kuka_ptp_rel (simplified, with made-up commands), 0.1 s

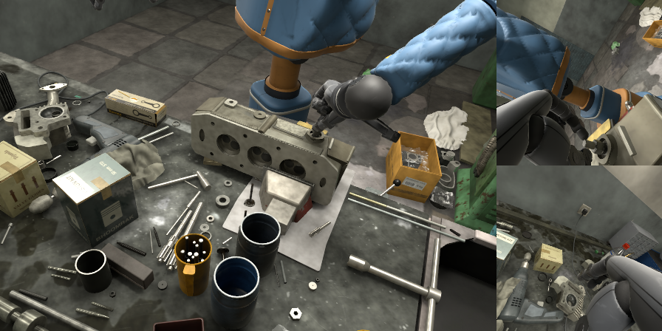R joints 106 0 -105 85 -112 74 -89, 525 79 366, 0 0 -100, 100 0 0, 96, tips 17 -13 122, 29 106 123, 6 107 125, -18 107 121. L joints 67 93 -103 101 -42 78 23, 221 424 197, 16 -43 -89, 70 68 -20, 2, tips 17 -33 122, 25 -60 124, 6 -44 75, -13 -40 66. Torso joints 504. Camera 712 892 647, -42 -61 -68, -87 49 9

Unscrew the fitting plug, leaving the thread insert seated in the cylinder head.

R: PTP_REL {A1 -0.03, A2 -0.06, A3 -0.11, A4 -0.11, A5 0.02, A6 -0.12, A7 -0.01}
L: PTP_REL {A1 2.04, A2 1.73, A3 -3.49, A4 0.91, A5 2.27, A6 -3.90, A7 0.93}
L: GRIP(0.0)
L: SET_thumb({thumb_x 0.7, thumb_y -6.1, thumb_z -2.1})
L: SET_index({index_x -0.1, index_y 5.2, index_z -2.4})
L: SET_ring({ring_x 0.0, ring_y 0.0, ring_z -0.9})
